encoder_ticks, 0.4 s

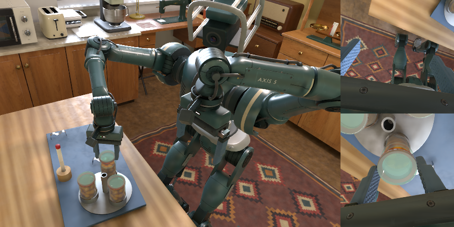R joints 107 25 -109 95 -75 78 21, 468 -85 138, 0 0 -100, 70 -71 0, 57. L joints -24 139 50 96 135 -97 40, 398 242 385, 0 0 -100, 0 -100 0, 110. Torso joints 341. Base. Camera 798 526 818, -58 -57 -58, -73 68 7
3270,2334,806,3125,1197,2932,2283,57,1770,3628,2616,3138,3583,944,2505,110,341,0,0,2048

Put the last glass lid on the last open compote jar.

3262,2333,802,3126,1188,2922,2285,52,1770,3628,2616,3138,3583,944,2505,110,341,0,0,2048
